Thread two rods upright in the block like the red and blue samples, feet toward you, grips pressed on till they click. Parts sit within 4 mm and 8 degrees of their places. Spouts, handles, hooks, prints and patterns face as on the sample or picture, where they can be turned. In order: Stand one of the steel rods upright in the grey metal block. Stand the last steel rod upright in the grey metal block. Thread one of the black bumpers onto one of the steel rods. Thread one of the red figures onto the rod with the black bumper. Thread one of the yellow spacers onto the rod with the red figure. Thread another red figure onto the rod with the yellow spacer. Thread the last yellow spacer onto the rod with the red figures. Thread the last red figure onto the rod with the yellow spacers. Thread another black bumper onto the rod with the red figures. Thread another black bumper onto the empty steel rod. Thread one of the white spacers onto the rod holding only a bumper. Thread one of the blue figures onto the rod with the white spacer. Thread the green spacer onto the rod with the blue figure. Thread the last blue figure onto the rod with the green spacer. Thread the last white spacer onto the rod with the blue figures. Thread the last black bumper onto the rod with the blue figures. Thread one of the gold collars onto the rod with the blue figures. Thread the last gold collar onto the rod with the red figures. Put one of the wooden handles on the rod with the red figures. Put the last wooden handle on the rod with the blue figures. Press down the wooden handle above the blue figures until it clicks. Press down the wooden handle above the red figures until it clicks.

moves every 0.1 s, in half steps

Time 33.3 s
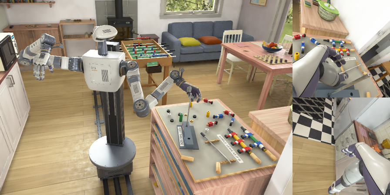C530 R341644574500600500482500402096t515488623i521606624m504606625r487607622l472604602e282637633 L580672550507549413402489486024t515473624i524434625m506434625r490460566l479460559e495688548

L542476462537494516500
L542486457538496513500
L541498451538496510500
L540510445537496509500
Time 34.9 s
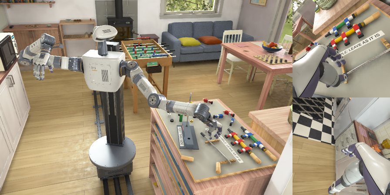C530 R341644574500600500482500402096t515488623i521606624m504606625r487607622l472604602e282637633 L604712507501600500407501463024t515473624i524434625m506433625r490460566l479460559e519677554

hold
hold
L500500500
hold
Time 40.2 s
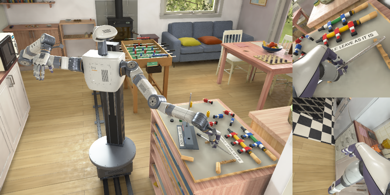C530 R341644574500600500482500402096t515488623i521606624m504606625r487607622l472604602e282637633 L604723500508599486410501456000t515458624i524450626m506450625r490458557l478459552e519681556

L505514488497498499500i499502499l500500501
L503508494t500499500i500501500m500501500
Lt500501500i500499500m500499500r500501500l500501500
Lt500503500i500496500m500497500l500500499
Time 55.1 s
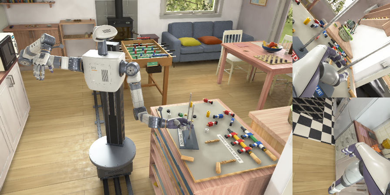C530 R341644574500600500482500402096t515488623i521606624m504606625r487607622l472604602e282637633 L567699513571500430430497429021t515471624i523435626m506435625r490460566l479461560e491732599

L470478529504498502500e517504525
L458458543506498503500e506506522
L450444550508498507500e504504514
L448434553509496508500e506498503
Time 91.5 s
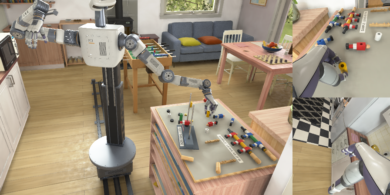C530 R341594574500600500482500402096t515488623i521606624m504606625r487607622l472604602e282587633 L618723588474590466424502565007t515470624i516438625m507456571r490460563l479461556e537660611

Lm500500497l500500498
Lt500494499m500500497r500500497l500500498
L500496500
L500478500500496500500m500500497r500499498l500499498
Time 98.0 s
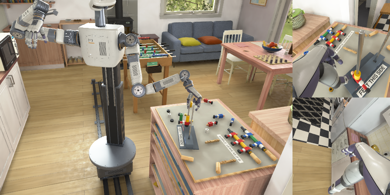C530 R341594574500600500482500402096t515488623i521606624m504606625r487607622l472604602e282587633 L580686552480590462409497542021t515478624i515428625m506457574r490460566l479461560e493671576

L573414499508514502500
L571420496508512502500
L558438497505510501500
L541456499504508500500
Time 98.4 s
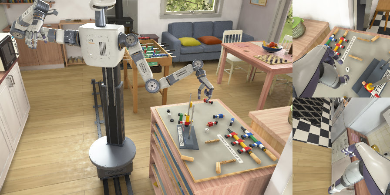C530 R341594574500600500482500402096t515488623i521606624m504606625r487607622l472604602e282587633 L594670552475592469414493550021t515478624i515428625m506457574r490460566l479461560e514662577

L521478500
L506494499500502500500
hold
hold
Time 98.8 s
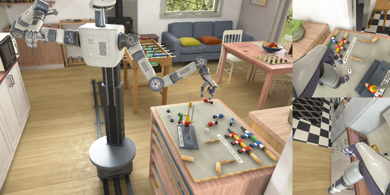C530 R341594574500600500482500402096t515488623i521606624m504606625r487607622l472604602e282587633 L597667552474592471415492552021t515478624i515428625m506457574r490460566l479461560e518660577

hold
R500504500 L500504500
R500514500e500516500 L500514500e498514497
R500528500e500528500 L500526500e501526497
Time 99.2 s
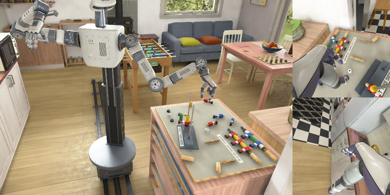C530 R341596574500600500482500402096t515488623i521606624m504606625r487607622l472604602e282588633 L597670552474592471415493552021t515478624i515428625m506457574r490460566l479461560e518661577

R500536500e500538500 L499536498e499538498
R500544500e500544500 L500544500e498542501
R500554500e499548505 L500554500e497546502
R500550500e499546503 L500550500e497544502
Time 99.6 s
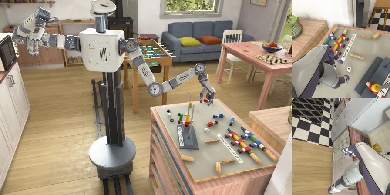C530 R341607574500600500482500402096t515488623i521606624m504606625r487607622l472604602e281597634 L597680552474592471415492552021t515478624i515428625m506457574r490460566l479461560e518670577

R500542500e500540500 L500542500e498542501
R500536500e502538499 L500538500e502540499
R500542500e500542500 L500544500e500542500
R500542500e500542500 L500542500e500542500
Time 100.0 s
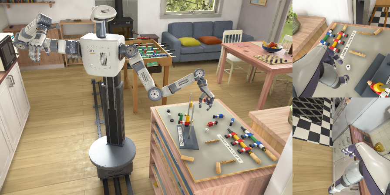C530 R341615574500600500482500402096t515488623i521606624m504606625r487607622l472604602e281606634 L597689552474592471415492552021t515478624i515428625m506457574r490460566l479461560e518679577

R500542500e500542500 L500542500e500542500
R500540500e501542497 L500538500e502542499
R500540500e501542497 L500540500e502542499
R500542500e500542500 L500542500e500542500
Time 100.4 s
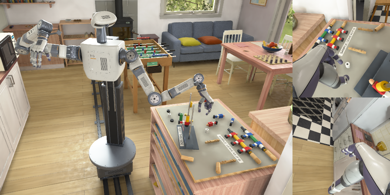C530 R341624574500600500482500402096t515488623i521606624m504606625r487607622l472604602e281615634 L597697552474592471415493552021t515478624i515428625m506457574r490460566l479461560e518688577

R500542500e500542500 L500544500e500542500
R500542500e500540500 L500542500e500542500
R500542500e500542500 L500542500e500542500
R500542500e500542500 L500542500e500542500
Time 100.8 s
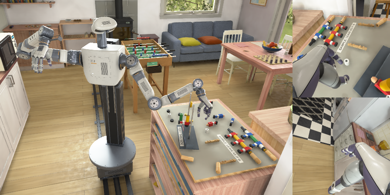C530 R341633574500600500482500402096t515488623i521606624m504606625r487607622l472604602e281624634 L597707552474592471415493552021t515478624i515428625m506457574r490460566l479461560e518697577

R500542500e500542500 L500542500e500542500
R500540500e500540500 L500538500e502540499
R500538500e501540497 L500536500e502540499
R500532500e501538495 L500532500e503540498
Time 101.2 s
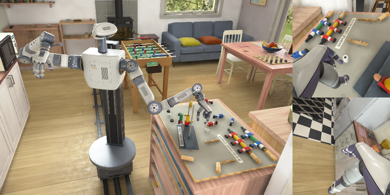C530 R341642574500600500482500402096t515488623i521606624m504606625r487607622l472604602e282633634 L596715552474592471415493552021t515478624i515428625m506457574r490460566l479461560e518706577

R500522500e501528495 L500524500e503530498
R500510500 Le502514499
R500504500
hold
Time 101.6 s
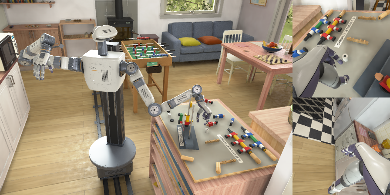C530 R341644574500600500482500402096t515488623i521606624m504606625r487607622l472604602e282637633 L597717552474592471415493552021t515478624i515428625m506457574r490460566l479461560e518709577

L500502500
L500504500
hold
L513490499503504501500
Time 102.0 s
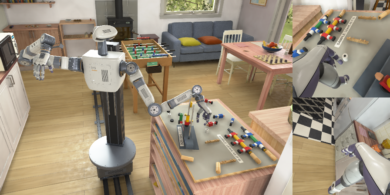C530 R341644574500600500482500402096t515488623i521606624m504606625r487607622l472604602e282637633 L597717552474592471415492552021t515478624i515428625m506457574r490460566l479461560e518710577

L532472500503508501500
L554456506502516499500
L571450512499526498500
L573460518497534499500
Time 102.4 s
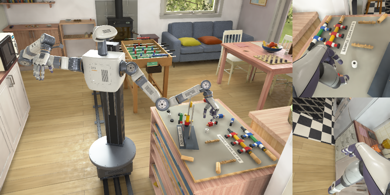C530 R341644574500600500482500402096t515488623i521606624m504606625r487607622l472604602e282637633 L609708553470592476424492565021t515478624i515428625m506457574r490460566l479461560e532700580

L561480522493536500500
L547500526490538499500
L535514528487536498500
L524526525488536500500
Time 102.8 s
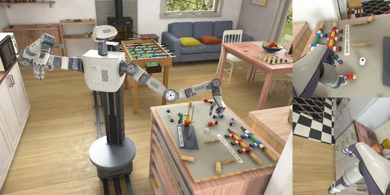C530 R341644574500600500482500402096t515488623i521606624m504606625r487607622l472604602e282637633 L618708559464591479445497583021t515478624i515428625m506457574r490460566l479461560e546688590

L515536519491534501500
L508536509493528500500
L501532502497520499500
L497520499499512498500
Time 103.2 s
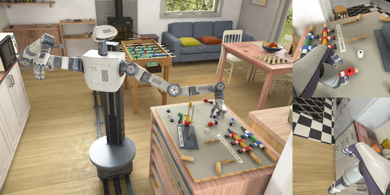C530 R341644574500600500482500402096t515488623i521606624m504606625r487607622l472604602e282637633 L619715561460590482460501592021t515478624i515428625m506457574r490460566l479461560e552681597

hold
L500502500500500500500
hold
hold
L494512497
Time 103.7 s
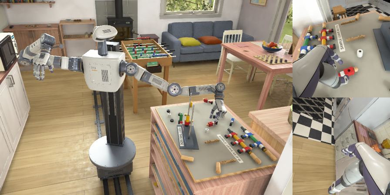C530 R341644574500600500482500402096t515488623i521606624m504606625r487607622l472604602e282637633 L619716561460590483462501593021t515478624i515428625m506457574r490460566l479461560e552680598

L487526494
L486532492
L487532494
L488528495
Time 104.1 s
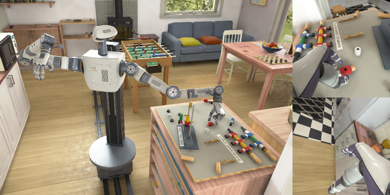C530 R341644574500600500482500402096t515488623i521606624m504606625r487607622l472604602e282637633 L616722560460590483462501593021t515478624i515428625m506457574r490460566l479461560e549686596

L491522496
L494512497
L497504499
hold
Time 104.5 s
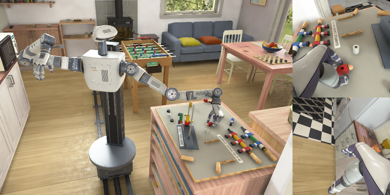C530 R341644574500600500482500402096t515488623i521606624m504606625r487607622l472604602e282637633 L615725559460590483462501593021t515478624i515428625m506457574r490460566l479461560e548688595

Lt500494500i500505500
Lt500488500i501511500
Lt500488500i501511500
Lt500497500i500504500
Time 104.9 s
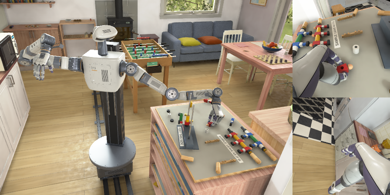C530 R341644574500600500482500402096t515488623i521606624m504606625r487607622l472604602e282637633 L615725559460590483462501593006t515468625i516437626m506457574r490460566l479461560e548688595

Lt501493498i501508498m500500499r500500499l500500499
Lt502482493i503518493m500500497r500500497l500500497
Lt503473489i505525489l501500497
Lt503475490m500500497r500500497
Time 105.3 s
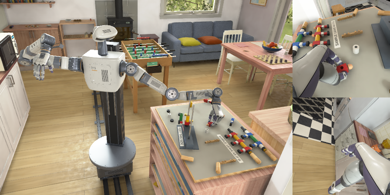C530 R341644574500600500482500402096t515488623i521606624m504606625r487607622l472604602e282637633 L615725559460590483462501593004t515466624i515439625m506457571r490460563l479461557e548688595

Lt503474490i505525489m500500497r500500497l501499498
Lm500500497l501500498
Lm500500497r500500497l500500498
hold
Lm500500497r500499497l500500498
L500498500500498500500
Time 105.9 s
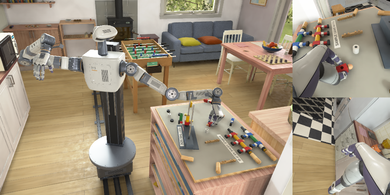C530 R341644574500600500482500402096t515488623i521606624m504606625r487607622l472604602e282637633 L615725559460590483462501593004t515466624i515439625m506456566r490460559l479460554e548688595

L500488500500492500500m500500497r500499498l500499498
L498480501500484500500
L497478502500474500500
L495482503500468500500t502475489m500499499r500499499l500499499
